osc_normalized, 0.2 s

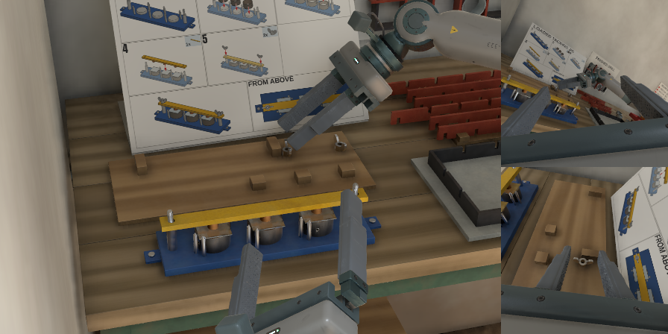R 788 -84 51, 32 71 -63, 91 -40 0, 49. L 436 193 190, 72 -67 14, -58 -50 64, 128. Base. Camera -111 658 740, 68 -49 -54, -60 -80 -1

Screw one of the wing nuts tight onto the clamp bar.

[0.006, 0.000, -0.070, 0.000, 0.000, 0.000, 0.23, 0.000, 0.000, 0.000, 0.000, 0.000, 0.000, -1.00, 0.000, 0.000, 0.000]
